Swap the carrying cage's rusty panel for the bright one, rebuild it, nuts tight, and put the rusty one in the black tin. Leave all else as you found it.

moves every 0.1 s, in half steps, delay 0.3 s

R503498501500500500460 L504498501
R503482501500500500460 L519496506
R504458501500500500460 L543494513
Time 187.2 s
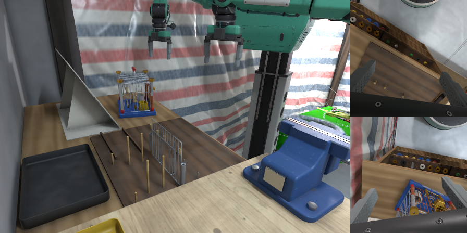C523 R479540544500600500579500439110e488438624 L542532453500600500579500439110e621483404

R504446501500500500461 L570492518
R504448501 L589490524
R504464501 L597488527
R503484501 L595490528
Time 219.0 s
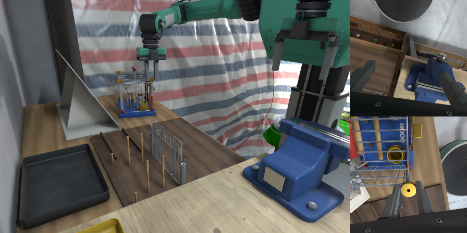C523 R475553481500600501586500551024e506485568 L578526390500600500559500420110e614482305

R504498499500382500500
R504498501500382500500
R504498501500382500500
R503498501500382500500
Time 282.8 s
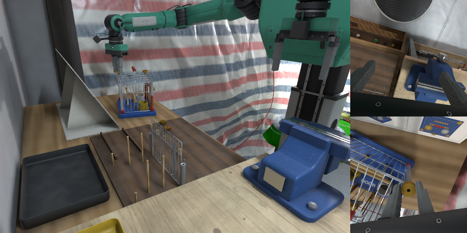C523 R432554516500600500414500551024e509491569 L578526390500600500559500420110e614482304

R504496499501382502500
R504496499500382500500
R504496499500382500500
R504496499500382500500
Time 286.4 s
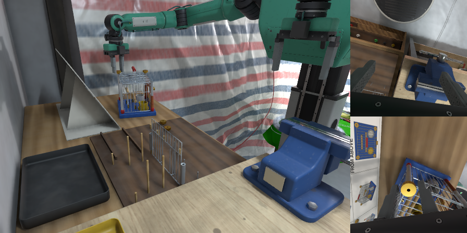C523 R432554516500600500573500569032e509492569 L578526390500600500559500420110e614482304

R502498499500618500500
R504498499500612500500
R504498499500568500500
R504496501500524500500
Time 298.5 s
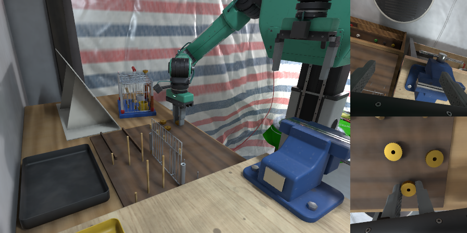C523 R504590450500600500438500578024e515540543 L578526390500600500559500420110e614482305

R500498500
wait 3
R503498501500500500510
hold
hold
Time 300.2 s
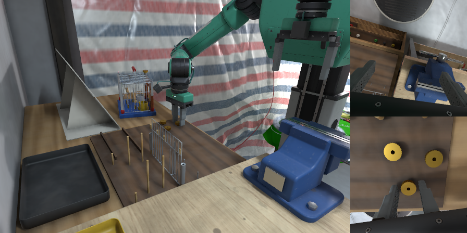C523 R504590450500600500437500578034e510535543 L578526390500600500559500420110e614482305

Re467456490
Re469456490
R503498501
hold
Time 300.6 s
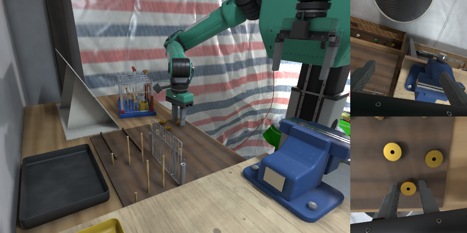C523 R504590450500600500437500578034e502524543 L578526390500600500559500420110e614482305

hold
Re496496495
hold
R502498499500502500500
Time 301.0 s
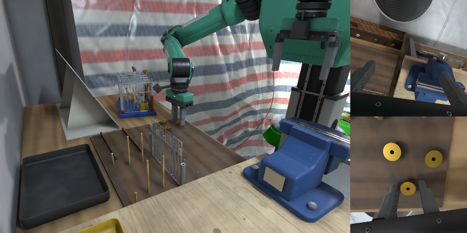C523 R504590450500600500437500578034e498518542 L578526390500600500559500420110e614482305

R503482501500512500500
R501458504500528500500
R495434510500548500500
R490418520500566500500
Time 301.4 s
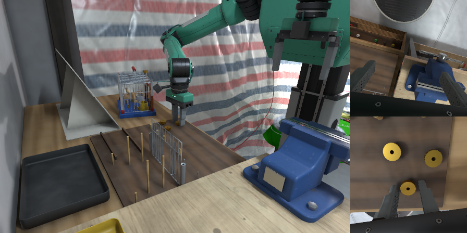C523 R504589450500600500439500579034e497517542 L578526390500600500559500420110e614482305

R482412534502578499500
R476414547502582499503
R470422559500584500500
R466434567500582500500
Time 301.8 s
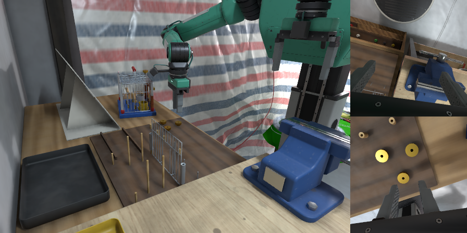C523 R502574454500600499475501597034e497513546 L578526390500600500559500420110e614482305

R462442573502582499500
R460450578502578499500
R455458582502574499500
R455464584500572500500
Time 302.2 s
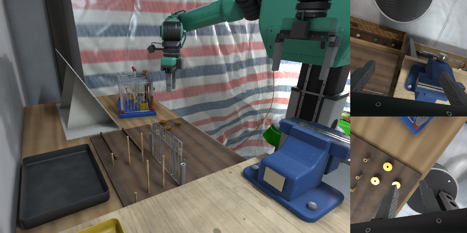C523 R495558467500600500538501593037e501500558 L578526390500600500559500420110e614482305

R456466586500572500500
R454468586500570500500
R455470584502566499500
R452470587502568499500e543448527
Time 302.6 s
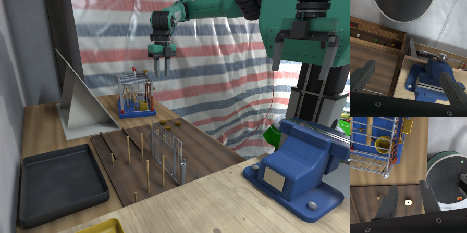C523 R485549485500600500582500557037e510482572 L578526390500600500559500420110e614482305

R454470586500570500500
R454470586501570502500
R458476580503566501500
R462484573500564500500
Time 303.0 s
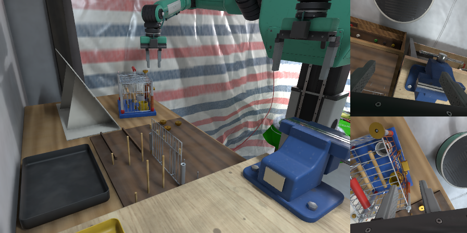C523 R474543504500600500600500508037e521466580 L578526390500600500559500420110e614482305

R472500554500556500500
R485514531502542499500
R496512512502522499500
R499504504501508502500
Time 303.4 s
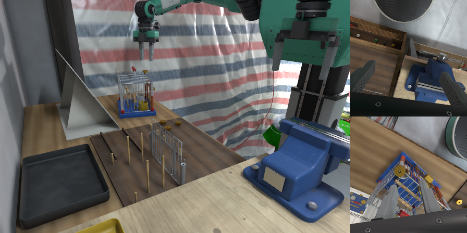C523 R465539522500600500591500459037e529457583 L578526390500600500559500420110e614482305

hold
hold
R504496499
hold
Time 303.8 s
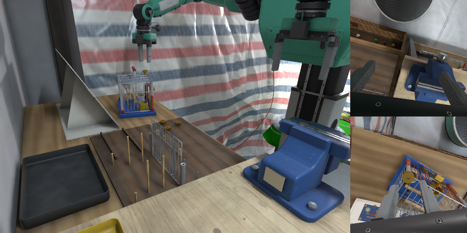C523 R463542524500600500584500445037e529457583 L578526390500600500559500420110e614482304

hold
R503496497
hold
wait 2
R503514501500492500500
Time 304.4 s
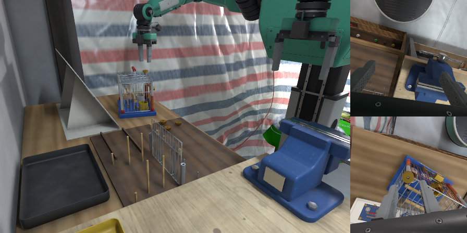C523 R463541524500600501584500446037e529457583 L578526390500600500559500420110e614482304

R501532504500486500500
R501540504500490500500
R503540501
R502536499
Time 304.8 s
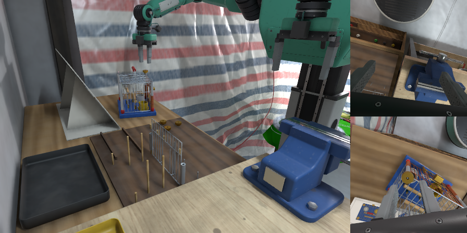C523 R463544524500600500586500449037e529457583 L578526390500600500559500420110e614482304

R502530499
R503516501
hold
hold
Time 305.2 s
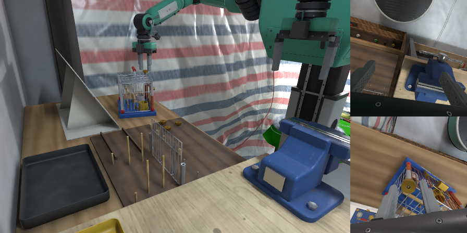C523 R463553524500600500587500451037e526459582 L578526390500600500559500420110e614482305

hold
hold
R504498499500450500480
R504498499500400500500
R504496499500384500500
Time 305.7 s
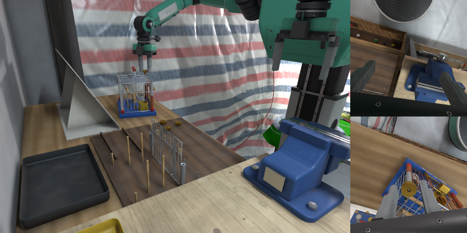C523 R463554525500600501587500451037e525460582 L578526390500600500559500420110e614482305

R502496499500382500500e498508501
R502496499500382500500
R502496499500382500500
R502496499500380500490
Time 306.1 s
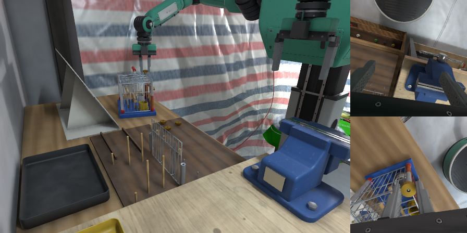C523 R463554525500600501598500519024e525460582 L578526390500600500559500420110e614482305

R504496499500380500500
R504496499500384500500
R504496499500384500500e501508502
R504496499500382500500
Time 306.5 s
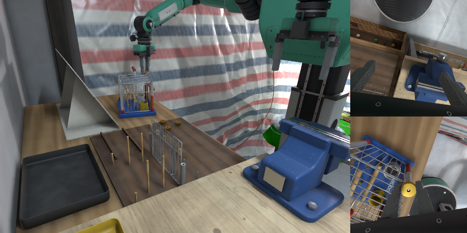C523 R463554525500600501546499589024e525460582 L578526390500600500559500420110e614482304

R504496499500382500500
R504496499500384500500
R504496499500382500500
R502496499500382500500
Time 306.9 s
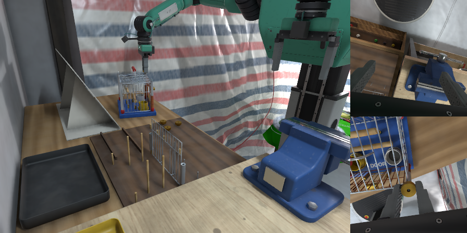C523 R463554525499600501460499592024e526461582 L578526390500600500559500420110e614482304

R502496499500382500500
R504496499500380500500
R504496499502382499500e498510501
R504496499502380499500
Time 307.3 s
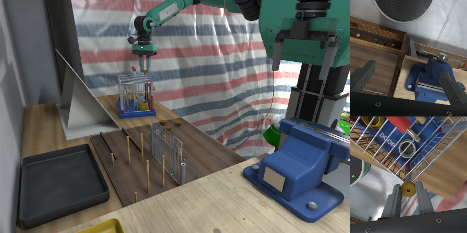C523 R463554525499600500404499527024e526460582 L578526390500600500559500420110e614482304

R502496499500382500500
R502496499500382500500
R502496499500384500500
R504496499500382500500
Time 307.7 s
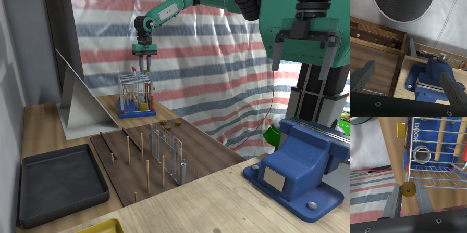C523 R463554525499600501420500440024e526461582 L578526390500600500559500420110e614482304

R504496499502382499500
R504496499502382499500e498508501
R504496499500392500500
R502496499500434500500
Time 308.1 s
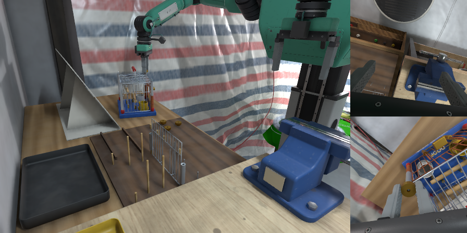C523 R463554525499600500496500400024e526460582 L578526390500600500559500420110e614482304

R502496499500476500500
R502496499500496500500
hold
R502496499500508500510
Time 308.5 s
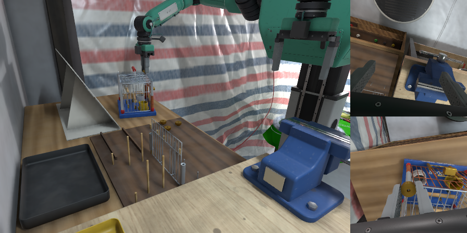C523 R463554525500600500556500417024e526460582 L578526390500600500559500420110e614482304

R504496499500550500508
R504496499500594500500
R504498501500614500500
R503498501500616500500
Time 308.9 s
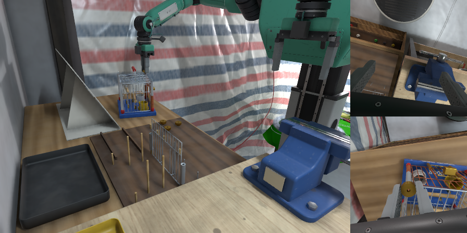C523 R463554525500600500550500413033e526460582 L578526390500600500559500420110e614482304

R503498501500620500500e498510501
R503498501500620500500
R504498499500618500500
R504498499500618500500
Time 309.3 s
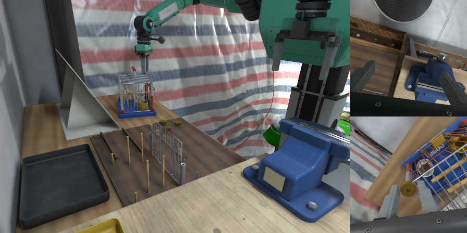C523 R463554525500600501468500405032e526460582 L578526390500600500559500420110e614482304

R504498499500616500500
R502498499500620500500
R502498499501620502500
R504498499501620502500
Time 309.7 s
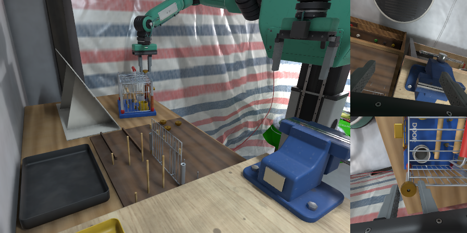C523 R463554525500600501406500466032e526461582 L578526390500600500559500420110e614482304

R504496501500618500500e501508502
R503496501500618500500
R502498499501618502500
R504498499501618502500
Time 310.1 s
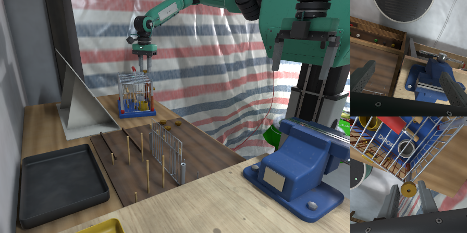C523 R463554524500600501415499553032e525460582 L578526390500600500559500420110e614482305

R504496499500618500500
R502498499500620500500
R503498501500616500500
R503498501500618500500
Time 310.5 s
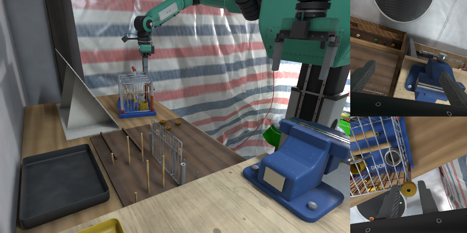C523 R463554524500600501488499599032e526460582 L578526390500600500559500420110e614482304

R502496499501618502500e498510501
R504496499501618502500
R504498499500618500500
R504500501500620500500
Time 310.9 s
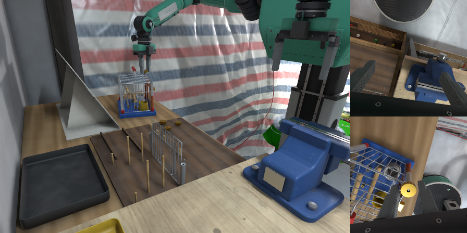C523 R463554525500600501570500571032e525460582 L578526390500600500559500420110e614482304

R502498499500618500500
R502496499500610500500
R504498499500568500500
R504498501500524500500
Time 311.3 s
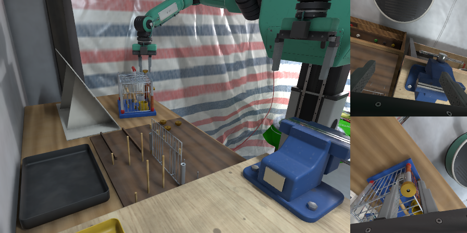C523 R463554525500600501599500489032e526460582 L578526390500600500559500420110e614482304

hold
hold
hold
hold
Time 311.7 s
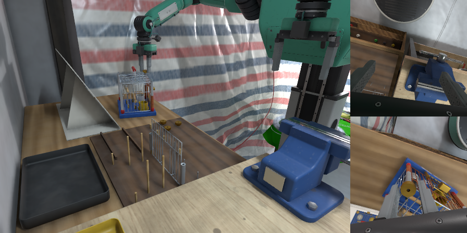C523 R463554525500600501586500449032e525460582 L578526390500600500559500420110e614482304

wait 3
R503498501500450500485
R503498501500400500500
R504498501500382500500e501508502
R504498499500382500500
R504498499500380500500
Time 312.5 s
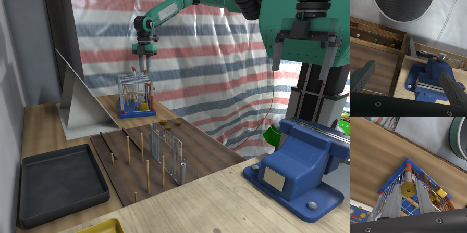C523 R463554525500600501596500474024e526460582 L578526390500600500559500420110e614482305

R504498499500382500490
R504498501500380500500
R504498501500382500500
R504498501500382500500
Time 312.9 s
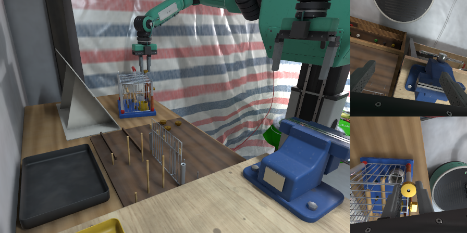C523 R463554525500600501581500559024e526460582 L578526390500600500559500420110e614482304

R504498501500382500500
R504498501500382500500e498512501
R504498501500382500500
R504498501500382500500
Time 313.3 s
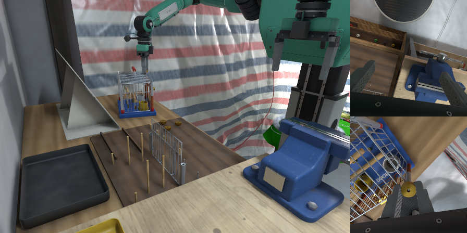C523 R463554525499600501504499600024e526460582 L578526390500600500559500420110e614482304

R504498501500382500500
R504498501500384500500
R504498501500382500500
R504498501502382499500
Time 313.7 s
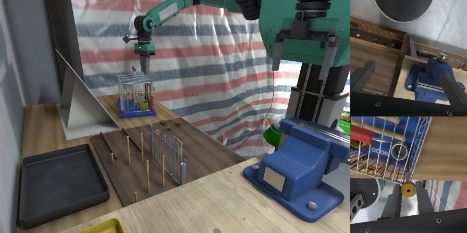C523 R463554525499600500424499565024e526460582 L578526390500600500559500420110e614482305

R503498501502382499500
R503498501500382500500
R503498501500380500500e501510502
R503498501500384500500
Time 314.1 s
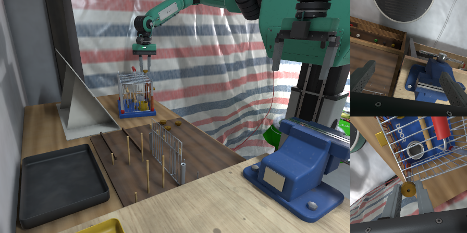C523 R463554525499600501402500483024e526460582 L578526390500600500559500420110e614482305

R503498501500382500500
R503498501500380500500
R503498501500380500500
R503498501500380500500
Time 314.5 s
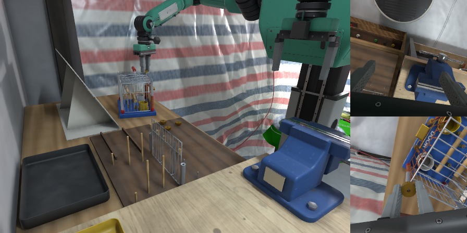C523 R463554525499600500452500412024e526461582 L578526390500600500559500420110e614482305

R503498501500392500500
R503498501500434500500
R503498501500474500500
hold
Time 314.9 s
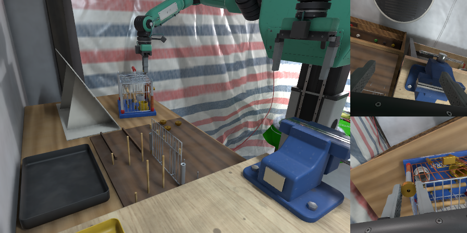C523 R463554525500600500538500408024e526460582 L578526390500600500559500420110e614482305

hold
R502498499500552500510
R502498499500602500508
R504498501500620500500e498510501
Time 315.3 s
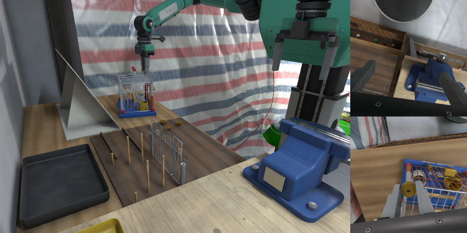C523 R463554525500600500557500418024e526460582 L578526390500600500559500420110e614482305

R504498501500618500500
R503496497500618500500
R504498499500618500500
R502498499500616500500
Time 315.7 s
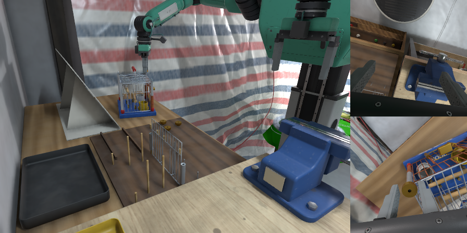C523 R463554525500600500489500401032e526460582 L578526390500600500559500420110e614482305

R502498499500618500500
R504498499500620500500
R504496499501618502500
R502496499501620502500
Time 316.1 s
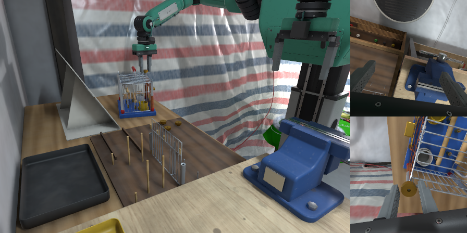C523 R463554525500600500416500446032e526460582 L578526390500600500559500420110e614482304

R503498501500618500500e501508502
R503498501500618500500
R502496499500618500500
R504498499500618500500
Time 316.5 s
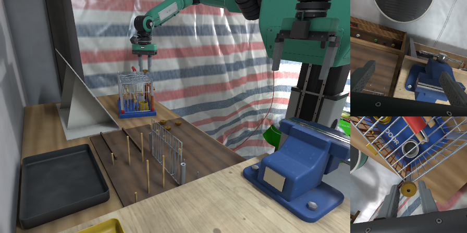C523 R463554525500600501406499533032e526460582 L578526390500600500559500420110e614482305

R504498499501618502500
R504496499501618502500
R503496501500620500500
R503498501500620500500e498508501
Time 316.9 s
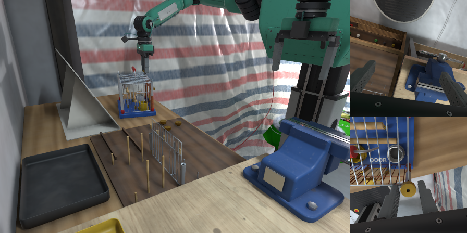C523 R463554525500600500466500594032e526460582 L578526390500600500559500420110e614482305

R502498499500616500500
R504498499500618500500
R504498499500618500500
R504498499500618500500
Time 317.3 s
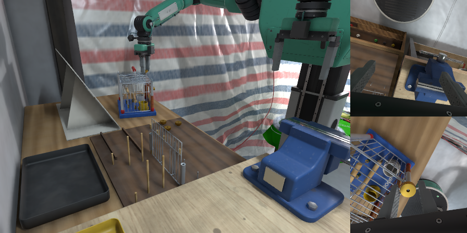C523 R463554525500600500553500585032e526460582 L578526390500600500559500420110e614482304

R503498501500616500500
R503498501500618500500
R502496499500610500500e498510501
R504496499500570500500
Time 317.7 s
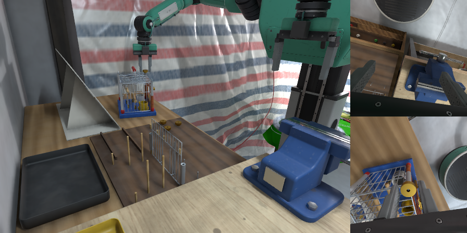C523 R463554525500600500599500512032e526460582 L578526390500600500559500420110e614482305

hold
hold
hold
R502498499500450500485
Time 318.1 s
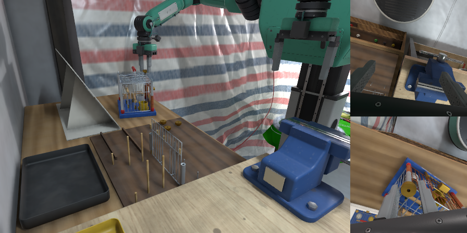C523 R463554525500600500587500450032e526460582 L578526390500600500559500420110e614482305

R502498499500400500500
R502496499500384500500
R503496501501382502500
R504498501501382502500
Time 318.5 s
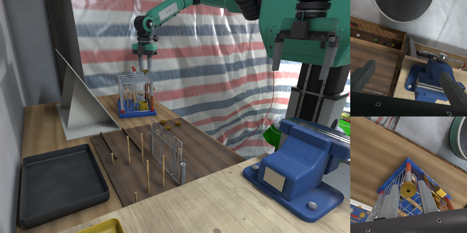C523 R463554525500600500596500473032e526460582 L578526390500600500559500420110e614482305

R504498501500382500500
R504498501500382500500
R504498501500382500490e498512501
R504498501500382500500
